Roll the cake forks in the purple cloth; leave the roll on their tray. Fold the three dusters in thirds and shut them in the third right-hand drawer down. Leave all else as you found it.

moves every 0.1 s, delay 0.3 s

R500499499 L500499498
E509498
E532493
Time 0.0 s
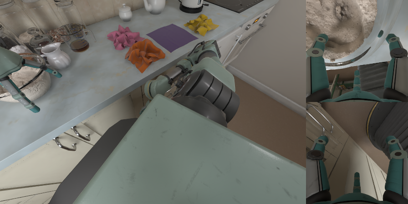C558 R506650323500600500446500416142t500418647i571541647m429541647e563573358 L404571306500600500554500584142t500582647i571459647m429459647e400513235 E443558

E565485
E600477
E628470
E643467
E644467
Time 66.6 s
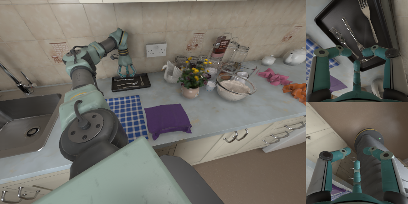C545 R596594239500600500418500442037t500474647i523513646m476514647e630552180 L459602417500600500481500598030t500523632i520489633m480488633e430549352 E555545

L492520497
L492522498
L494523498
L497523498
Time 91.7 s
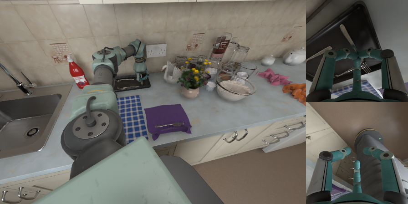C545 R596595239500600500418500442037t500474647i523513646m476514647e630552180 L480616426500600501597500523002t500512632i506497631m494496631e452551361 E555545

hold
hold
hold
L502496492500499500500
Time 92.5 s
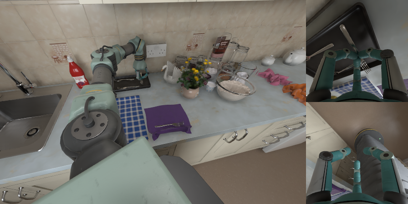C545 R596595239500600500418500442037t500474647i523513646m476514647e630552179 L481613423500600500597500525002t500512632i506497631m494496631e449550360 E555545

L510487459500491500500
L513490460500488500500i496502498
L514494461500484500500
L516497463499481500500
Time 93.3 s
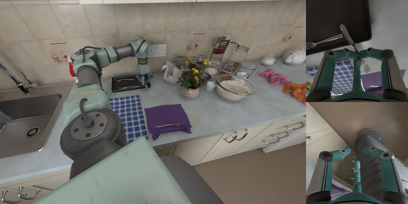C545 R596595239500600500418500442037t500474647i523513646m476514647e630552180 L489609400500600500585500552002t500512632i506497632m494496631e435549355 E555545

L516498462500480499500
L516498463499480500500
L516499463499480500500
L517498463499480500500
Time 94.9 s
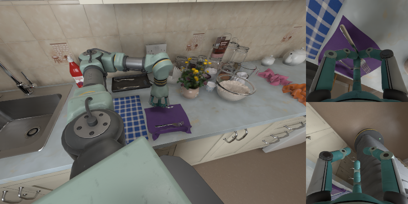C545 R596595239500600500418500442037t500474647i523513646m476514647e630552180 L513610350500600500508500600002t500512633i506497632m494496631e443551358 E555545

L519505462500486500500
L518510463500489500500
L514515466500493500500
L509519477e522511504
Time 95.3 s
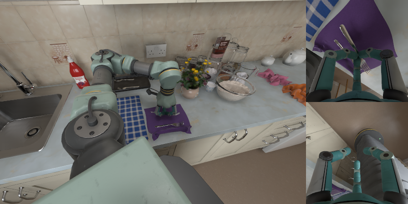C545 R596595239500600500418500442037t500474647i523513646m476514647e629553180 L520612337500600500491500600002t500512633i506497632m494496631e454553362 E555545

L504518488
L500513497
hold
hold
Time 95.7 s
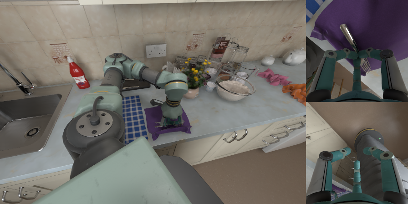C545 R596595239500600500418500442037t500474647i523513646m476514647e629552180 L523618328500600500485500599002t500512633i506497632m494496631e463557363 E555545

hold
hold
L500499499500499500500
hold
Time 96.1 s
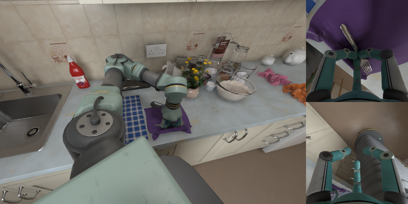C545 R596595239500600500418500442037t500474647i523513646m476514647e629552180 L523619328500600500485500599002t500512633i506497632m494496631e463557363 E555545

Lt500499499i500500499m500500499
Lt500505500i507496501m493496501
Lt500508500i511493501m489494501
Lt500508500i510494501
hold
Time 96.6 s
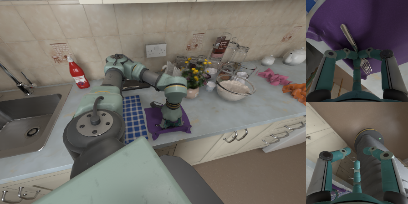C545 R596595239500600500418500442037t500474647i523513646m476514647e629552180 L524619328500600500484500599008t500514632i509495632m490494631e463557363 E555545

Lm497498501
hold
hold
hold
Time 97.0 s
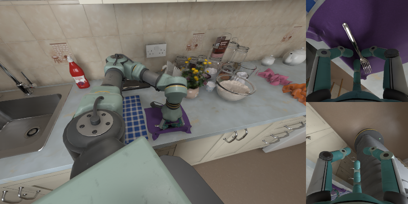C545 R596595239500600500418500442037t500474647i523513646m476514647e629552180 L524619328500600500484500599025t500521632i517490633m482490633e463557363 E555545

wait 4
L499490499
L498481500
L493473505
L487473512
L478478522500499500500
L471485529
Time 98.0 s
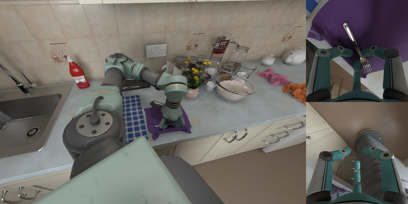C545 R596595239500600500418500442037t500474647i523513646m476514647e629552180 L523616328500600500484500599025t500521632i517490633m482490633e462555363 E555545

L467490534500498500500
L466492535
L466492536
L466492535500499500500
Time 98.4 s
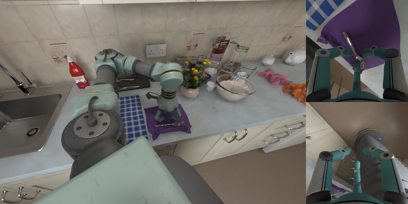C545 R596595239500600500418500442037t500474647i523513646m476514647e629552180 L514609338500600500483500599025t500521632i517490633m482490633e447551360 E555545

L467494536
L468496536
L469498537501499500500
L469498537
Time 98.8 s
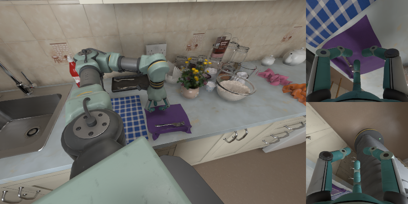C545 R596595239500600500418500442037t500474647i523513646m476514647e630552180 L504607349501600499482501598025t500521632i517490633m482490633e432549353 E555545

L469498538501498500500
L469498538
L469499538
L469499537
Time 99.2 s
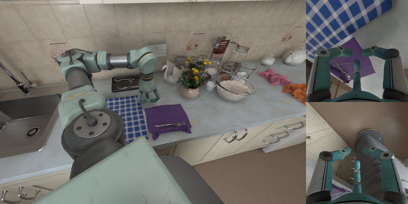C545 R596595239500600500418500442037t500474647i523513646m476514647e630552180 L493606362501600500481501598025t500521632i517490633m482490633e423548348 E555545

L469498537
L469498537500499501500e496502498
L469498538
L469499538
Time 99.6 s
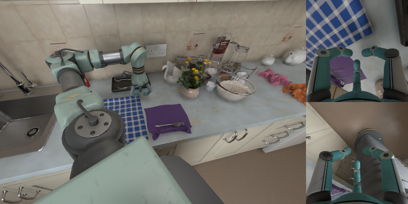C545 R596595239500600500418500442037t500474647i523513646m476514647e630552180 L483606376501600500480501598025t500521632i517490633m482490633e419547344 E555545

L469498537501499500500
L470499537
L472504537501498500500
L476509536
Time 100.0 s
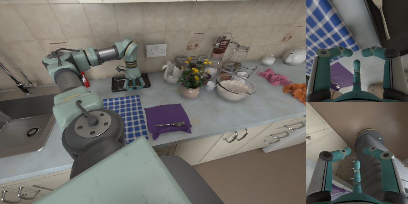C545 R596594239500600500418500442037t500474647i523513646m476514647e630552180 L472606390500600499479501598025t500521632i517490633m482490633e418547344 E555545

L481512531
L487511524501499500500
L492507513
hold
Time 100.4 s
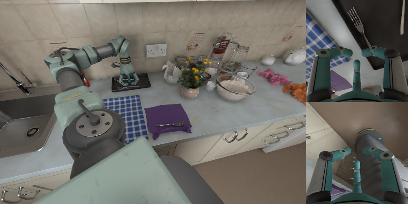C545 R596594239500600500418500442037t500474647i523513646m476514647e630552180 L462609404500600499477501597025t500521632i517490633m482490633e421548346 E555545

hold
hold
hold
hold
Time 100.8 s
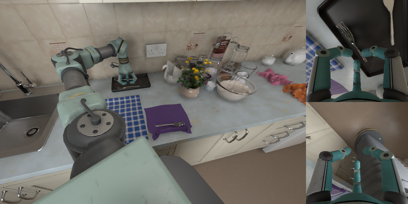C545 R596594239500600500418500442037t500474647i523513646m476514647e630552180 L460611408501600500476501597025t500521632i517490633m482490633e423548347 E555545

Lt500507506i507496506m494496506
Lt500521514i523487515m477487515
Lt500546515i538478515m462478515
Lt500547508i544475507m456475507
Lt500536500
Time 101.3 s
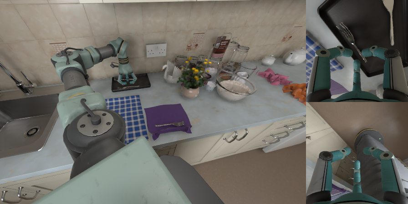C545 R596595239500600500418500442037t500474647i523513646m476514647e630552180 L460611408500600500476500597033t500525636i521488636m479488636e423548347 E555545

Lt500519497i518490497m482490497
hold
Li503498499
hold
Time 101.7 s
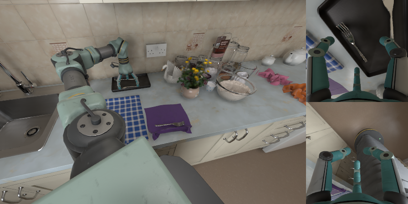C545 R596594239500600500418500442037t500474647i523513646m476514647e630552180 L460611408500600500476500597141t500578647i568461647m432461648e423548347 E555545

Lt500488501i493504500m507504500
Lt500485500i489506500m510506500
L500498499t500488500i490506500m509505500
Lt500494499i491505499m509505499
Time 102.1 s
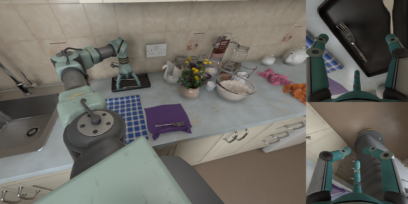C545 R596594239500600500418500442037t500474647i523513646m476514647e630552180 L460611408500600500476500597142t500581646i570460647m429459647e423548347 E555545

L500498499499500500500t500496500i490505500m509505500
Lt500496500i490506500m509505500
Lt500495500i489506500m510506500
Lt500493500i490506500m509506500
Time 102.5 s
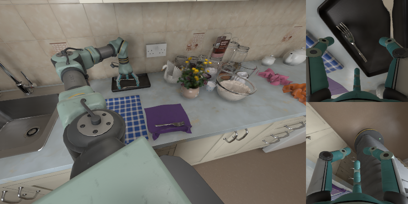C545 R596594239500600500418500442037t500474647i523513646m476514647e630552180 L460611408500600500476501597113t500565647i555468647m444468647e423548347 E555545

L500498498t500492500i490506500m510506500
L501498498499500500500t500492500i490506500m510506500
Lt500492500i490506500m510506500
Lt500492500i490506500m510506500
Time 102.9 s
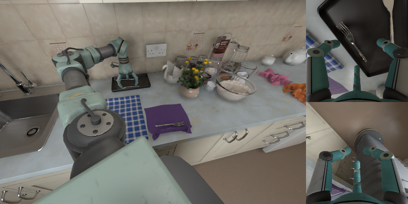C545 R596594239500600500418500442037t500474647i523513646m476514647e630552180 L460611408500600499476501597090t500557647i543475647m455474647e423548348 E555545

L500498499t500492500i489506500m511506500
Lt500489500i489506500m511506500
Lt500488500i489506500m511506500
L500498499499500500500t500488500i491505500m511506500
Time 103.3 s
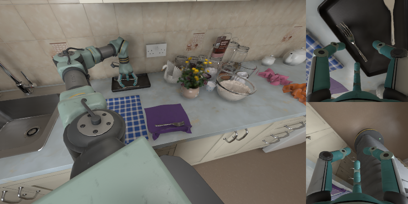C545 R596594239500600500418500442037t500474647i523513646m476514647e630552180 L460611408500600498476502597068t500549647i533481647m465480647e424548348 E555545

Lt500488500i495503500m505503500
Lt500487500i497502500m505503500
Lt500496500i498501499m503502499
Lt500497498i493504497m508504497
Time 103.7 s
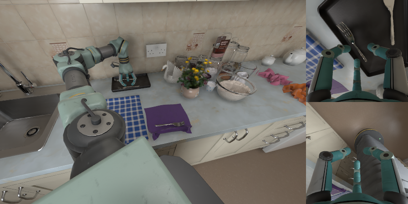C545 R596594239500600500418500442037t500474647i523513646m476514647e630552180 L460610408500600497476503597040t500534647i521488647m478487647e424548348 E555545

L500498498499500500500t500496500i499500500m501500500
Lt500496499i498501499m503501499
Lt500494499i496503498m505503498
Lt500498501i502499501m498499501
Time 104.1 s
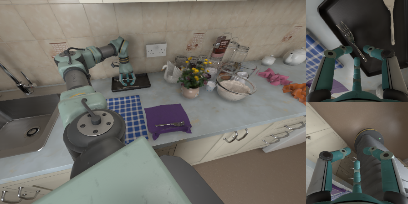C545 R596594239500600500418500442037t500474647i523513646m476514647e630552180 L460610408500600496476504597025t500525646i516491645m484491646e424548349 E555545

L501498499t500499500i499501500m500501500
Lt500501501i504498502m495498502
L501498499499500499500
hold
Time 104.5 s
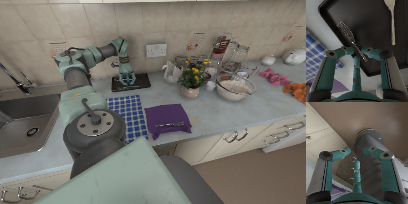C545 R596594239500600500418500442037t500474647i523513646m476514647e630552180 L460610408500600496476504597021t500521646i515491645m485491646e425548349 E555545

Lm499499500
hold
hold
L499498498499499500500
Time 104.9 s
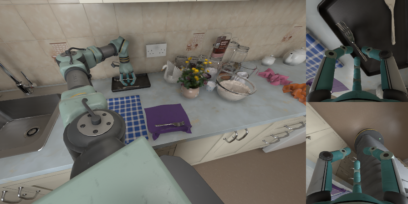C545 R596594239500600500418500442037t500474647i523513646m476514647e630552180 L460610408501600495476506597027t500522647i518490647m482490647e425549349 E555545

L500498498
hold
hold
hold
hold
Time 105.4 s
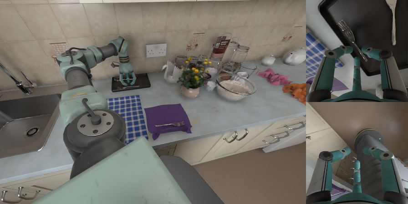C545 R596594239500600500418500442037t500474647i523513646m476514647e630552180 L461610408501600494475507597027t500522647i518490647m482490647e426549349 E555545

hold
L500503498
L500508498
L499512497
L499512497
L499508497
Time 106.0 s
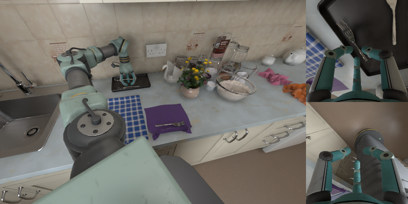C545 R596594239500600500418500442037t500474647i523513646m476514647e630552180 L461612408501600494475506597027t500522647i518490647m482490647e426549349 E555545

hold
L500499498500500500500
hold
L500498499
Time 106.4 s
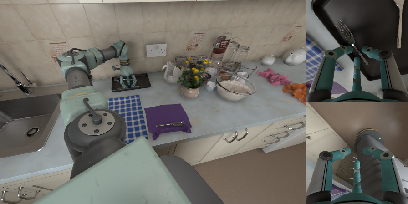C545 R596594239500600500418500442037t500474647i523513646m476514647e630552180 L460615407501600493475507597027t500522647i518490647m482490647e426549349 E555545

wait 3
L500500498
L500502498
L500504498
L500504499
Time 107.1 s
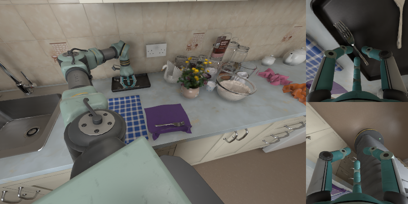C545 R596594239500600500418500442037t500474647i523513646m476514647e630552180 L460615407501600493475507597027t500522647i518490647m482490647e426549349 E555545

L500504499
L500504499
L500498498
hold
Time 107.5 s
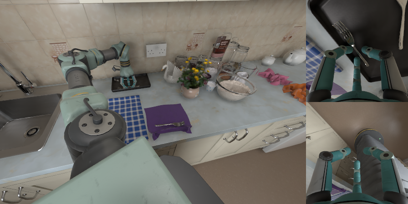C545 R596594239500600500418500442037t500474647i523513646m476514647e630552180 L461617407501600493475507597026t500521646i518490647m482490647e426549350 E555545

hold
hold
hold
hold
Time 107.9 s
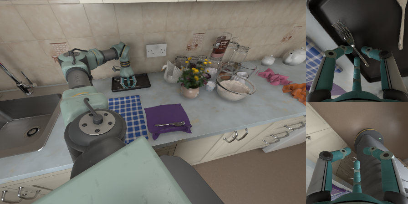C545 R596595239500600500418500442037t500474647i523513646m476514647e630552180 L461617408501600494475506597026t500521646i518490647m482490647e426549350 E555545

Lt500495500i496502500m504502500
L499499498501500500500t500495500
L499499498502501500500t500495500i495502500m504502500
L499499498503501501500t500495500i495502500m504503500
Lt500495500i495503500m504503500
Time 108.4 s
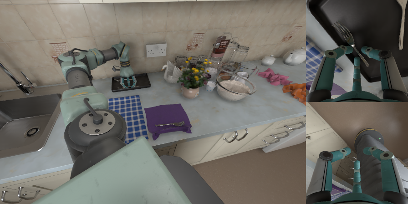C545 R596594239500600500418500442037t500474647i523513646m476514647e630552180 L461617407501600493475507597023t500519647i517491647m483490647e426549350 E555545

L500500498503500501500t500495500i495503500m505503500
Lt500495500i495503500m505502500
Lt500501500i495503500m505503500
Li494504499m505503499
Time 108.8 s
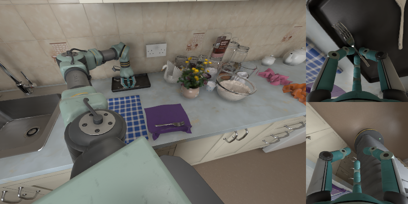C545 R596594239500600500418500442037t500474647i523513646m476514647e630552180 L460617407500600496476504597011t500513647i511493647m488493647e425549349 E555545

Lt500501499i494504499m506504499
Lt500495498i496503497m503502498
Lt500491497i493505495m507504495
L500499500t500490496i492505494m508505494
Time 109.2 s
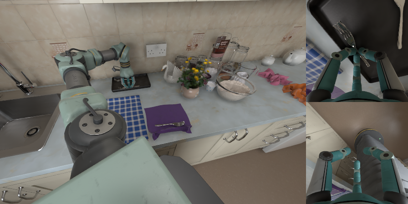C545 R596595239500600500418500442037t500474647i523513646m476514647e630552180 L460617407500600498476502597005t500514647i507496648m493496647e424549349 E555545

L500499499
hold
hold
hold
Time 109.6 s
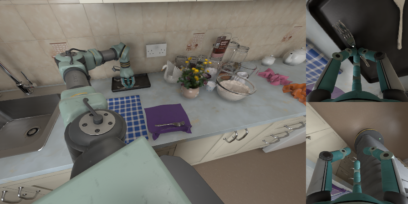C545 R596595239500600500418500442037t500474647i523513646m476514647e630552180 L460617407500600498476502597002t500512647i506495646m494496646e424549349 E555545

hold
L500495499
L500491498
L500488498t500494498i493505496m506504497
L500487498t500496498
L500487499i492504496m507503496
L500486499t500499501i498501501m502500501
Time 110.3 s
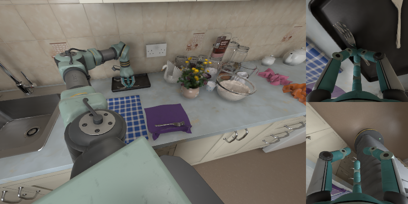C545 R596594239500600500418500442037t500474647i523513646m476514647e630552180 L460615407500600498476502597000t500509646i506497646m494497646e424549348 E555545

L500488499t500497501m503501501
Li497501500
Lt500498499i496502498m503501498
Lt500494497i491505495m508505495
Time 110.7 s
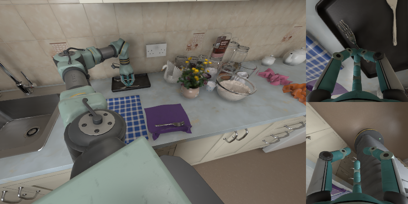C545 R596594239500600500418500442037t500474647i523513646m476514647e630552180 L460611407500600498476502597000t500509647i507496648m493496648e424548348 E555545

Lt500495498i492504496m507504496
L500499499t500498498i496502497m504502497
L500500499t500506499i504497498m496497499
L501502499t500513499i512493499m488493499
L501502499t500513500i513492500m487492500
L501502499
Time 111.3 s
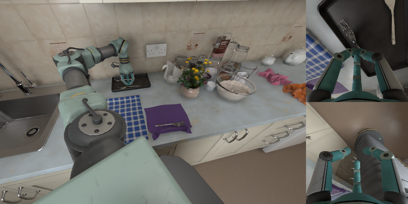C545 R596594239500600500418500442037t500474647i523513646m476514647e630552180 L460611407500600498476502597000t500509647i506497648m494497647e424548348 E555545

L501502499i505497500
L501502499499500499500
L501503499
L501502499
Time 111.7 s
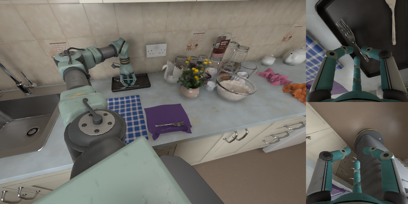C545 R596594239500600500418500442037t500474647i523513646m476514647e630552180 L461612408500600498476502597027t500522646i519489647m481489647e424548348 E555545

L501502499
L500501499
hold
hold
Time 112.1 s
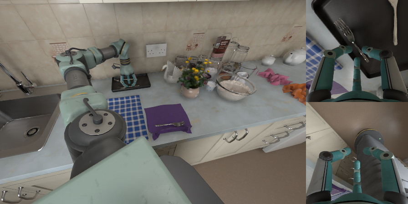C545 R596594239500600500418500442037t500474647i523513646m476514647e630552180 L461613408501600497476503597029t500523647i519489647m480489647e425549349 E555545

hold
L500499498
L500501498
L500503498
L499505499
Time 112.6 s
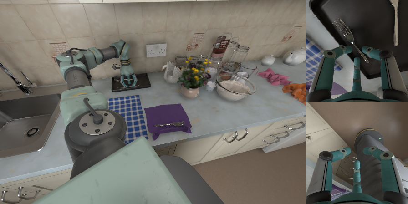C545 R596594239500600500418500442037t500474647i523513646m476514647e630552180 L461614408501600497476503597029t500523647i519489647m480489647e425549349 E555545

L499504501
L498503503
L498501505
L498500505
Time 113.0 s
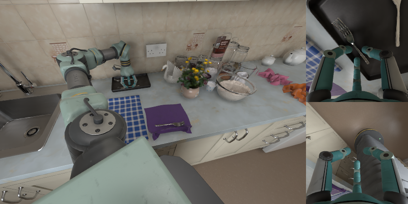C545 R596594239500600500418500442037t500474647i523513646m476514647e630552180 L461616408501600497476504597029t500523647i519489647m480489647e425549349 E555545

L498499505
L499498505
L498498505
L498498506
